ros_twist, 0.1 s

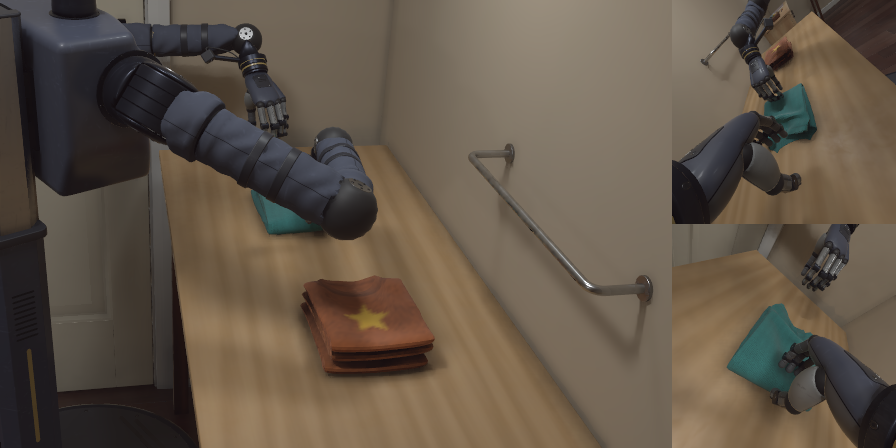R 469 -132 46, 2 4 -100, 47 88 4, 34, tips 15 23 124, 21 71 125, 4 71 125, -13 72 122, -27 74 110. L 544 128 108, -2 -9 -100, 23 97 -9, 60, tips 15 -9 124, 21 -84 125, 4 -84 125, -12 -85 122, -28 -87 109. Camera -617 -1355 864, 62 64 -46, 75 -66 7

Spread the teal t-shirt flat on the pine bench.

right_twist: {linear: {x: 0.003, y: 0.001, z: -0.021}, angular: {x: 0.00, y: 0.00, z: 0.00}}
right_gripper: {position: 0.034}
right_thumb: {thumb_x: 0.000, thumb_y: 0.000, thumb_z: 0.000}
right_index: {index_x: 0.000, index_y: 0.000, index_z: 0.000}
right_middle: {middle_x: 0.000, middle_y: 0.000, middle_z: 0.000}
right_ring: {ring_x: 0.000, ring_y: 0.000, ring_z: 0.000}
right_little: {little_x: 0.000, little_y: 0.000, little_z: 0.000}
left_twist: {linear: {x: 0.000, y: 0.000, z: 0.000}, angular: {x: 0.00, y: 0.00, z: 0.00}}
left_gripper: {position: 0.060}
left_thumb: {thumb_x: 0.000, thumb_y: 0.000, thumb_z: 0.000}
left_index: {index_x: 0.000, index_y: 0.000, index_z: 0.000}
left_middle: {middle_x: 0.000, middle_y: 0.000, middle_z: 0.000}
left_ring: {ring_x: 0.000, ring_y: 0.000, ring_z: 0.000}
left_little: {little_x: 0.000, little_y: 0.000, little_z: 0.000}
